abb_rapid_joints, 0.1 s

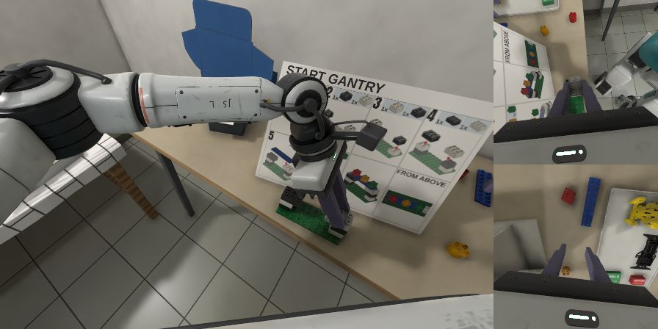R joints 80 97 -80 92 93 -92 37, 320 -592 900, -3 3 -100, -68 -74 0, 48. L joints 89 -5 -94 82 -69 62 -44, 308 -213 901, -31 -42 -85, -81 59 1, 30. Torso joints 329. Base. Head -6 52. Camera 145 -8 1292, 62 -6 -78, -10 -100 0
T_ROB_R: MoveAbsJ [79.9,97.1,-80.3,91.5,92.8,-91.8,37.0], vmax, fine, tool0;
T_ROB_R: g_MoveTo 48.3;
T_ROB_L: MoveAbsJ [88.5,-5.2,-94.2,82.4,-69.1,62.3,-44.4], vmax, fine, tool0;
T_ROB_L: g_MoveTo 30.2;
Set_torso [329.4];
Set_base [0.0,0.0,0.0];
Set_head [-5.7,51.6];

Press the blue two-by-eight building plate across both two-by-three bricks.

T_ROB_R: MoveAbsJ [77.9,91.3,-81.2,78.9,91.5,-88.0,30.4], vmax, fine, tool0;
T_ROB_L: MoveAbsJ [86.5,-8.2,-94.7,77.0,-69.5,62.3,-48.1], vmax, fine, tool0;
T_ROB_L: g_MoveTo 16.3;
